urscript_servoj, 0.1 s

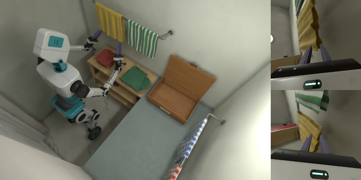R joints 33 2 -14 65 -13 43 -82, 680 -91 1131, 58 39 72, 78 0 -63, 36. L joints 60 35 -80 63 -113 -63 70, 689 180 1136, 58 -39 72, 78 0 -63, 36. Torso joints 353. Base. Camera -247 -922 2303, 43 27 -86, 60 -80 5
servoj([0.5816, 0.0392, -0.2419, 1.1332, -0.2317, 0.7568, -1.4358]) # right
rq_move(184) # right
servoj([1.0447, 0.6047, -1.3907, 1.1009, -1.9652, -1.1059, 1.2138]) # left
rq_move(184) # left
set_torso([0.353])
set_base([0.000, 0.000, 0.0000])

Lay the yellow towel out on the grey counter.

servoj([0.6007, 0.0363, -0.2428, 1.1216, -0.2325, 0.7498, -1.4322]) # right
servoj([1.0605, 0.5942, -1.3881, 1.0874, -1.9634, -1.0911, 1.2216]) # left
